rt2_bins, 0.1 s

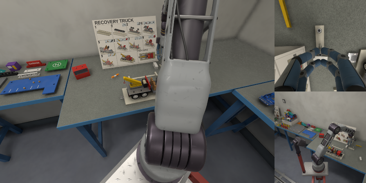R 667 -472 872, 0 0 -100, -86 51 0, 2, tips 18 -9 147, 18 10 147, -18 7 146, -18 -5 146. Base. Camera 299 134 1271, 48 -48 -73, -71 -70 0

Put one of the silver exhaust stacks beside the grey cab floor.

0 127 129 134 128 128 130 255 128 128 128 128 128 128 128 128 128 128 128 128 128 128 128
